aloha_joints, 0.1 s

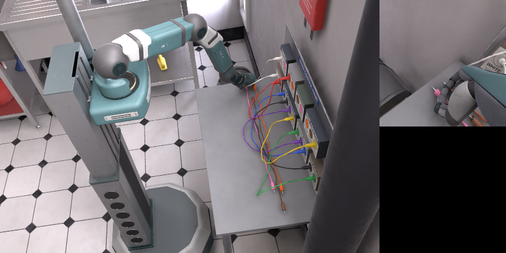R joints -34 93 69 -22 24, 553 364 5, -6 26 -96, 97 25 1, 0, tips 18 39 107, 20 50 105, 7 44 66. Torso joints 900. Camera 326 -975 1359, -4 64 -76, 99 -9 -13
[-0.591, 1.628, 1.203, -0.392, 0.426, 0.00, 0.018, 0.039, 0.107, 0.020, 0.050, 0.105, 0.007, 0.044, 0.066, 0.900]

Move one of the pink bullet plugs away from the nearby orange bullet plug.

[-0.593, 1.637, 1.193, -0.389, 0.429, 0.00, 0.019, 0.047, 0.102, 0.020, 0.048, 0.105, 0.007, 0.044, 0.064, 0.900]
